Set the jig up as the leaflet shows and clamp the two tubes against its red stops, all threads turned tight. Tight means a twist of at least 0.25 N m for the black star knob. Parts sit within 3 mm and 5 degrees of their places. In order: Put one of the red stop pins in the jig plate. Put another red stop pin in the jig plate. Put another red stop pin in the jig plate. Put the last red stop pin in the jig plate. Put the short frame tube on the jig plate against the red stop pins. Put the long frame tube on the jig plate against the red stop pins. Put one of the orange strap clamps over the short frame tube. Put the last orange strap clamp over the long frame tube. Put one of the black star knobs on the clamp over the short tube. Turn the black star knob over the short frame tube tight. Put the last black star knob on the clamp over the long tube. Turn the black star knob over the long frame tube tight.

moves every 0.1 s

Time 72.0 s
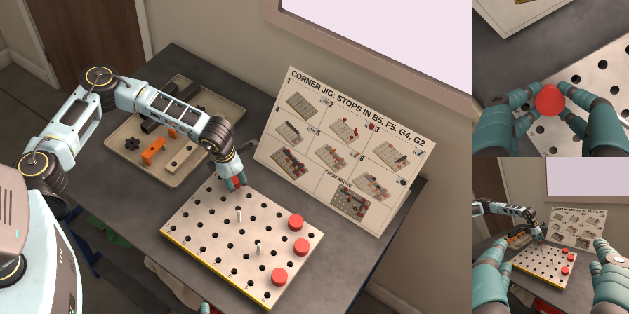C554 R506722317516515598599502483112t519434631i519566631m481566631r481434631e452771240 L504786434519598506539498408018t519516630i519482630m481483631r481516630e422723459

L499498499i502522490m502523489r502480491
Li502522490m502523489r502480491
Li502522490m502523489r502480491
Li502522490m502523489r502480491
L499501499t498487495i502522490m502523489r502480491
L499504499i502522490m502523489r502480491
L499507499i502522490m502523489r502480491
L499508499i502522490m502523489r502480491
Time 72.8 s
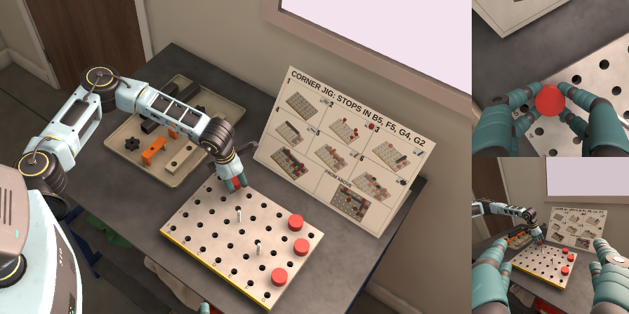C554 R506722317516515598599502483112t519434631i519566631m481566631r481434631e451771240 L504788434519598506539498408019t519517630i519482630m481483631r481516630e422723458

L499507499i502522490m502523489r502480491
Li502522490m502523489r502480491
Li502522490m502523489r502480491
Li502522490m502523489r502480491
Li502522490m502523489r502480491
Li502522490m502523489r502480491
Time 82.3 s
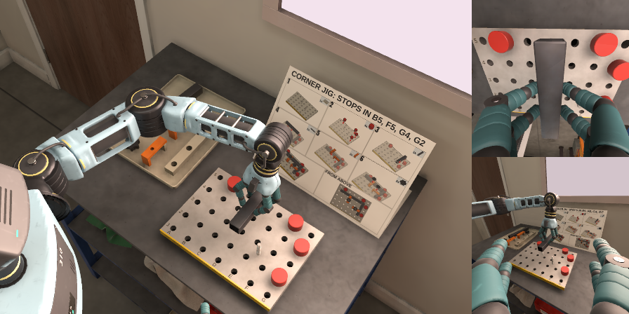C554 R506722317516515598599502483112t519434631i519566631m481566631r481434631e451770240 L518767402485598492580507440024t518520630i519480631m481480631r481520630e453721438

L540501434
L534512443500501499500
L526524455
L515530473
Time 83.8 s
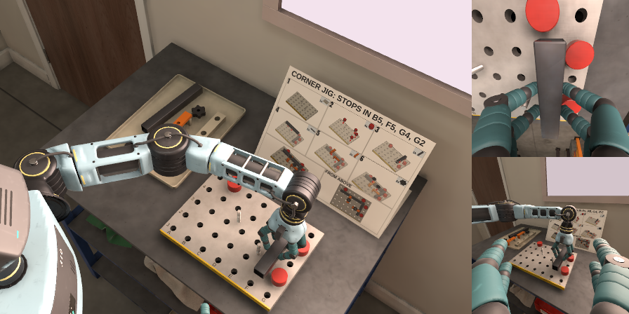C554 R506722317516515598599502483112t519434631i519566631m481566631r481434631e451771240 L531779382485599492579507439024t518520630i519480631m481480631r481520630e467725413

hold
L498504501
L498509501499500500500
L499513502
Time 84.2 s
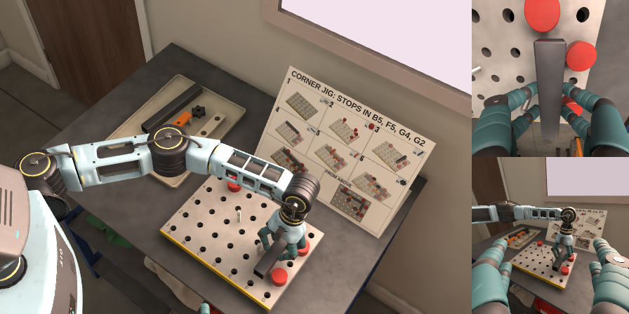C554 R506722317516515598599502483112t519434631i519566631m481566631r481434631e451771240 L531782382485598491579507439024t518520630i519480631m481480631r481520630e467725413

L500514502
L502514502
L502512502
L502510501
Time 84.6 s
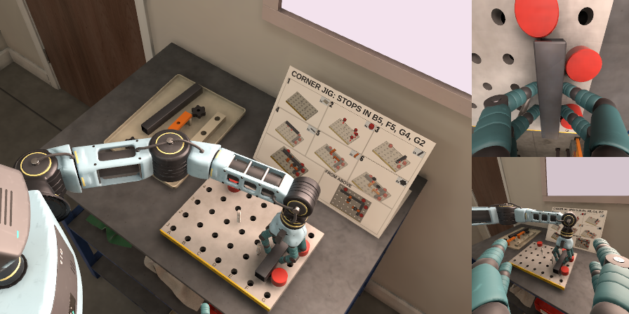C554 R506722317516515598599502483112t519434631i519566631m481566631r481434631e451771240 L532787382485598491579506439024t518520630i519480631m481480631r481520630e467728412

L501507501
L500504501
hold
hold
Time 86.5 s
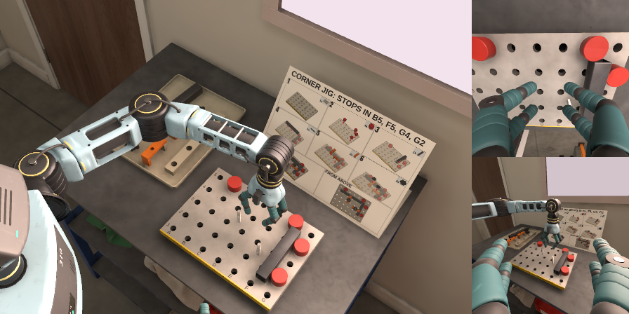C554 R506722317516515598599502483112t519434631i519566631m481566631r481434631e451771240 L519774406492599495579503438036t518526631i519474631m481474631r481526631e455723436

L457501565503502498500
L458503565503501498500r500501500
L458504565503501498500
L458505566503501498500
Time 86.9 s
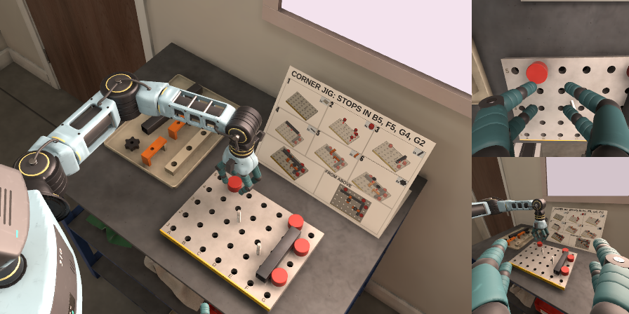C554 R506722317516515598599502483112t519434631i519566631m481566631r481434631e451771240 L504775429496600498578502437036t518526631i519474631m481474631r481526631e436723452

L458506566503502498500
L458506565503502497500
L457506565503501497500
L458506564503501497500
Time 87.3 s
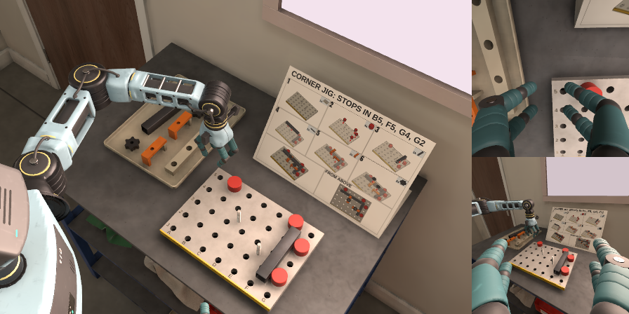C554 R506722317516515598599502483112t519434631i519566631m481566631r481434631e451771240 L492777450499600501577501436036t518526631i519474631m481474631r481527631e416723460

L458507564503501498500
L459507564503501498500
L459507564503501497500
L459507564504501497500
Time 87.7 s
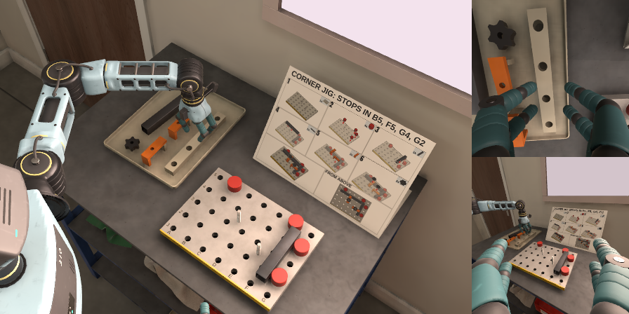C554 R506722318516515598599502483112t519434631i519566631m481566631r481434631e451771240 L476780476504600504576500435036t518526631i519474631m481474631r481527631e400723462

L458507564504501497500
L459507563504501497500
L461507559504501497500e480500498
L465507554503501497500e486501499
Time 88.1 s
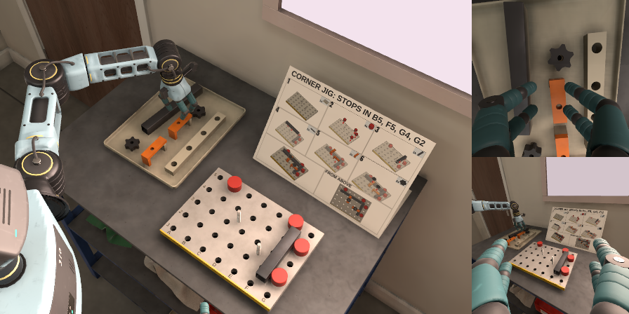C554 R506722318516515598599502483112t519434631i519566631m481566631r481434631e452771240 L463783497507599508575500434036t518526631i519474631m481474631r481527631e390721461

L472506542503501498500e492502499
L480504530e496500500
L489502516502500499500e498500501
Le499500501
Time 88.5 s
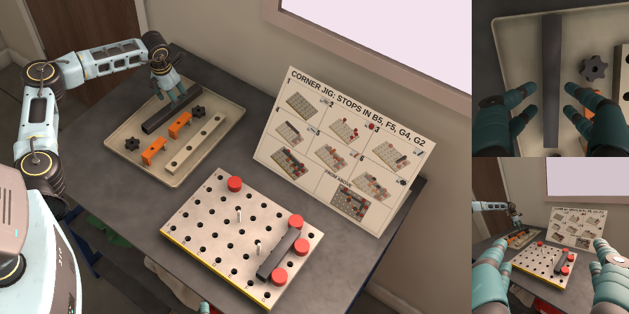C554 R506722318516515598599502483112t519434631i519566631m481566631r481434631e452771240 L455785510509599510574500433036t518526631i519474631m481474631r481527631e388722461

hold
L499499499
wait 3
L500499498
L501499497
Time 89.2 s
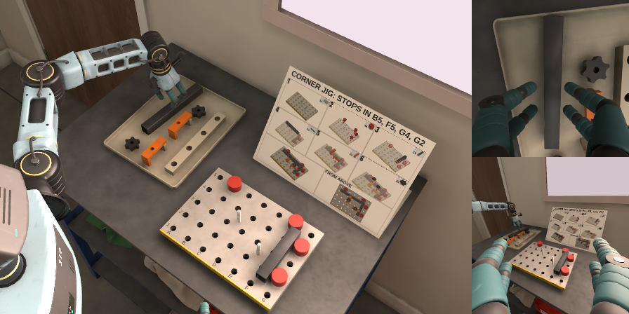C554 R506722318516515598599502483112t519434631i519566631m481566631r481434631e452771240 L455785510509599510574500433036t518526631i519474631m481474631r481527631e388722461

hold
hold
hold
L499505499t500504500i500496500m500496500r500504500
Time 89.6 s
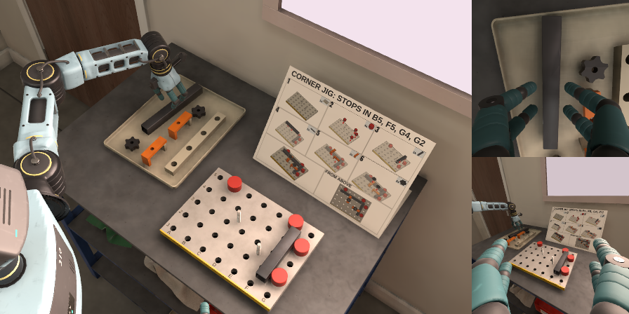C554 R506722318516515598599502483112t519434631i519566631m481566631r481434631e452771240 L456785509509599510574500433036t518526631i519474631m481474631r481527631e388722461

L499512499
L500518499
L500519499
L500518498
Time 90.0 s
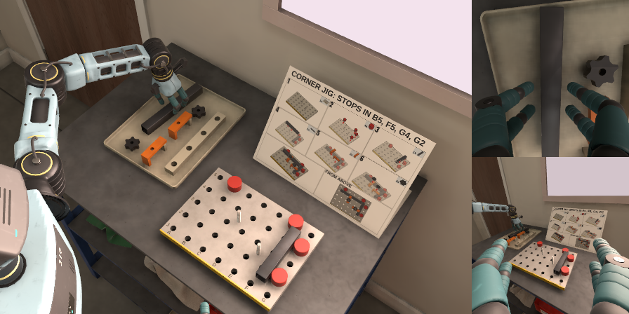C554 R506722318516515598599502483112t519434631i519566631m481566631r481434631e452771240 L456792509509599510574500433043t518530631i519470631m481470631r481530631e389722461

L499514498
L499508499
hold
hold
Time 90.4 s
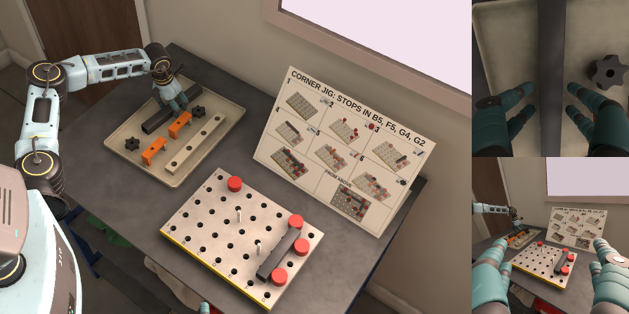C554 R506722318516515598599502483112t519434631i519566631m481566631r481434631e452771240 L456795509509599510574500433044t518530631i519470631m481470631r481530631e390723461

hold
L499500499t500495500i500505500m500505500r500496500
hold
Lm500505500r500496500
Lt500496500i500504500m500505500r500496500
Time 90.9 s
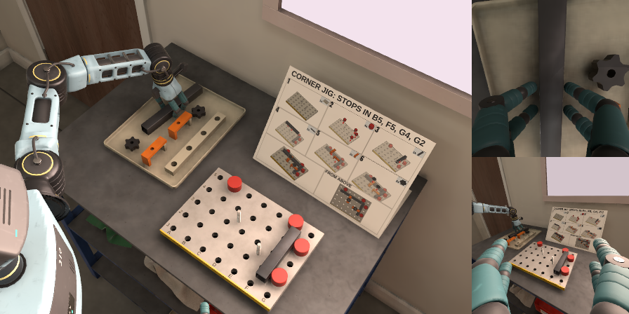C554 R506722318516515598599502483112t519434631i519566631m481566631r481434631e452771240 L456795509509599510574500433034t518525631i519475631m481475631r481526631e390723461

Lt500496500i500504500m500505500r500496500
Lt500496500i500504500m500505500r500496500
Lt500501500i500504500m500505500r500496500
Lt500501500i500504500m500500501r500496500
Lt500495499i500507499m500508498r500493499
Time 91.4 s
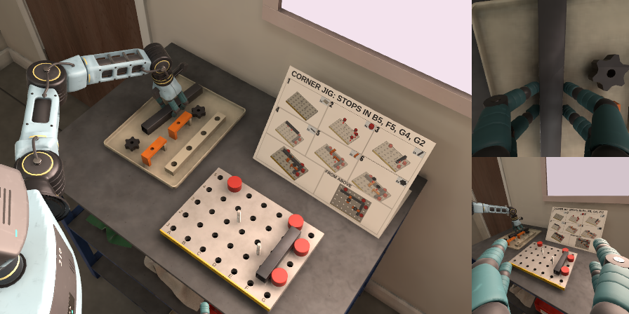C554 R506722318516515598599502483112t519434631i519566631m481566631r481434631e452771240 L456795509509599510574500433029t518524631i519479631m481479631r481523631e390723461

Lt500482494i500524490m500525489r500476490
Lt500472487i500538477m500539476r500461478
L499498499t500470485i500542472m500542472r500457473
L499490499
L499481498r500459474
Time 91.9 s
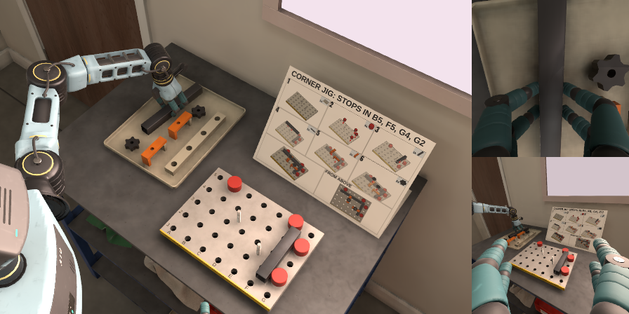C554 R506722318516515598599502483112t519434631i519566631m481566631r481434631e452771240 L456795510509599510574500433023t518520630i519481631m481481631r481520630e389723461

L500472497500501499500t500472486
L502468494500503500500
L509467483500510501500
L518469469499518501500
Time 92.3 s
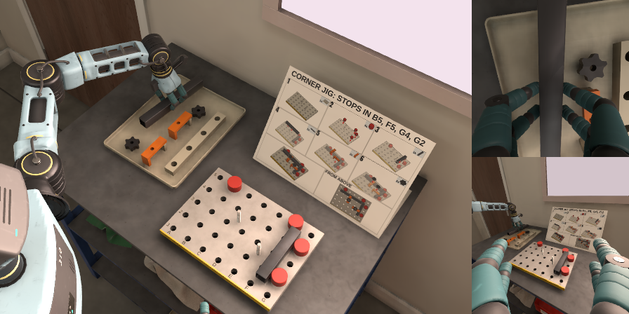C554 R506722318516515598599502483112t519434631i519566631m481566631r481434631e452771240 L457785508510599510571500430023t518520630i519481630m481481631r481520630e387722461

L528475453499525502500
L535481441499529502500
L539486435499531502500
L540490433499531501500
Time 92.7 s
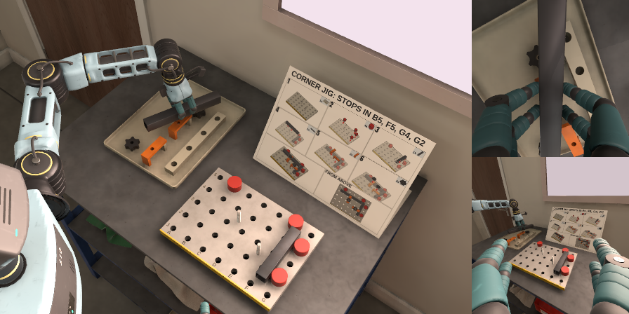C554 R506722318516515598599502483112t519434631i519566631m481566631r481434631e452771240 L466779492510599507549501413023t518520630i519481630m481481631r481520630e390721461

L540493432499530501500
L540495431498530500500
L540496431498529500500
Re500500500 L540497432498529499500e540501500
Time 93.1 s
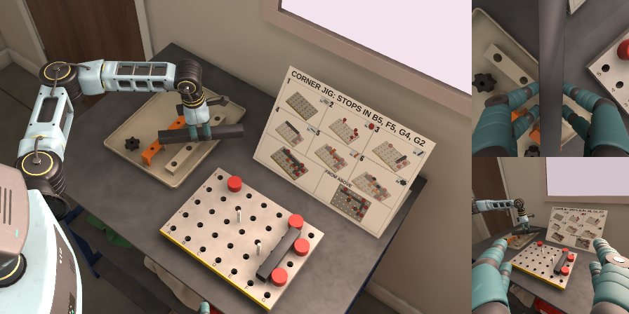C554 R506722318516515598599502483112t519434631i519566631m481566631r481434631e452771240 L483777465510599501509500400023t518520630i519481630m481481631r481520630e400723462

L540497432499528499500
L540497432499528499500
L539498432499529499500
L539500433499529498500
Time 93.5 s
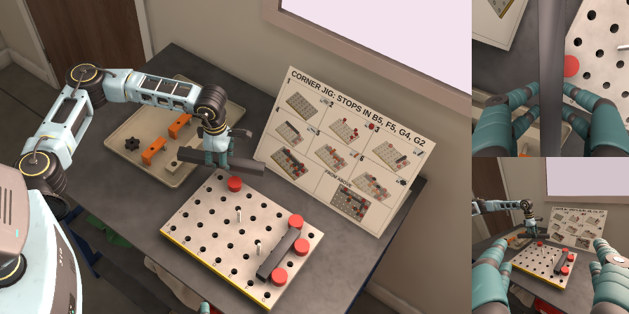C554 R506722318516515598599502483112t519434631i519566631m481566631r481434631e452771240 L495777444510599497479499402023t518520630i519481630m481481631r481520630e417723460

L537501436499528497500
L534502442499526497500
L526503454499520498500
L519503466499514498500
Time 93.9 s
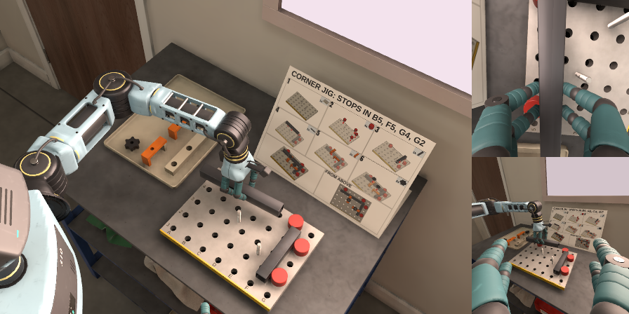C554 R506722317516515598599502483112t519434631i519566631m481566631r481434631e452771240 L508778422510599493448499415023t518520630i519481630m481481631r481520630e433724454

L510502481500508498500
hold
hold
L499498499
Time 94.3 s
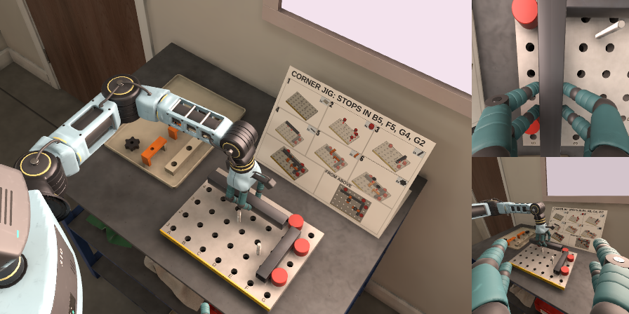C554 R506722317516515598599502483112t519434631i519566631m481566631r481434631e451771240 L512779415511599492440500420023t518520630i519481630m481481631r481520630e436725452

hold
hold
L499503500
L500507500500500501500e503500498
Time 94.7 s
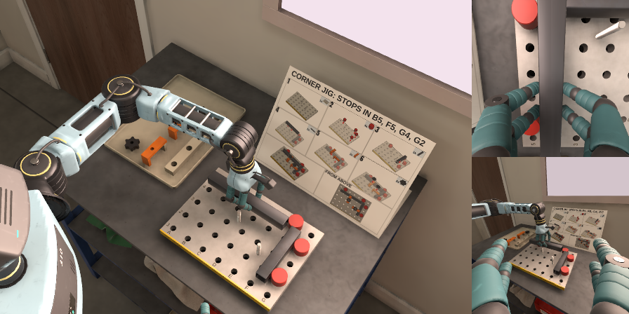C554 R506722317516515598599502483112t519434631i519566631m481566631r481434631e451771240 L512780415511599492440500420023t518520630i519481630m481481631r481520630e436725452

L500511500e503502498
L500512499e503502498
L501512499e503503498
L502511498
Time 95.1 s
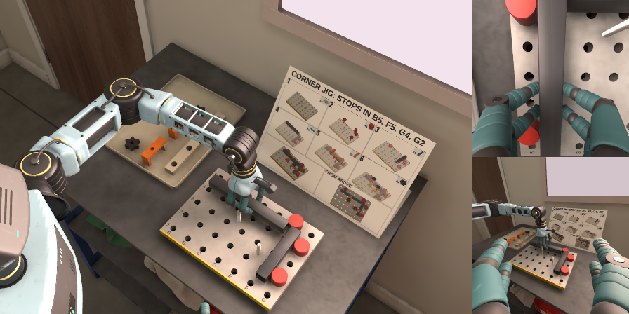C554 R506722317516515598599502483112t519434631i519566631m481566631r481434631e451771240 L513785415510599492440499420023t518520630i519481630m481481631r481520630e437726451

L503510498
L503509499
L503507500
L502505499
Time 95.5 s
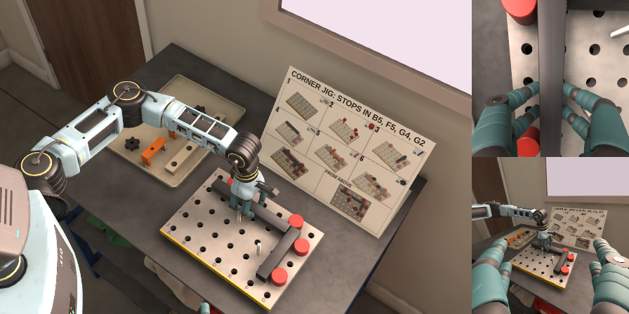C554 R506722317516515598599502483112t519434631i519566631m481566631r481434631e451771240 L515789415510599492440499420023t518520630i519481630m481481631r481520630e439727450

L501502499
hold
L499499500
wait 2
L499500500t500485494i500524489m500524489r500477490
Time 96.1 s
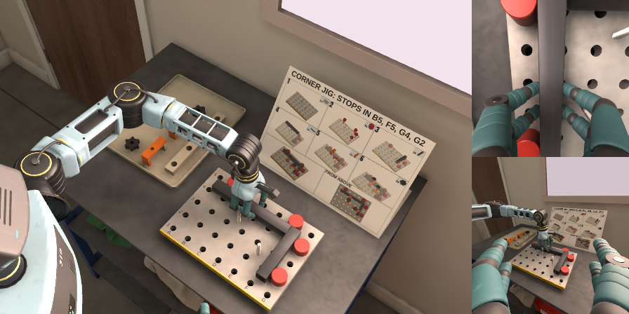C554 R506722317516515598599502483112t519434631i519566631m481566631r481434631e451771240 L515789415510599492440500420023t518520630i519481630m481481631r481520630e439727450

L499499500t500499500i500499500m500499500r500499500
Lt500502500i500498500m500498500r500502500
L499498500t500504500i500496500m500496500r500504500
L499496500t500507500i500492500m500492500r500507500
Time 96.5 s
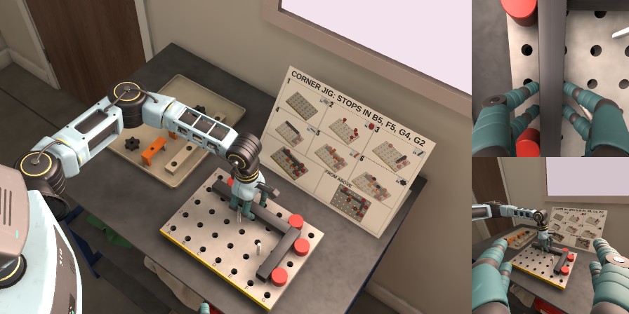C554 R506722317516515598599502483112t519434631i519566631m481566631r481434631e452771240 L515789415510599492440500420031t518524630i519477631m481477631r481524631e439727450

L499493500t500508500i500492500m500492500r500507500
L499485500t500504501r500504500
L497477501500498500500
L489468506501491500500
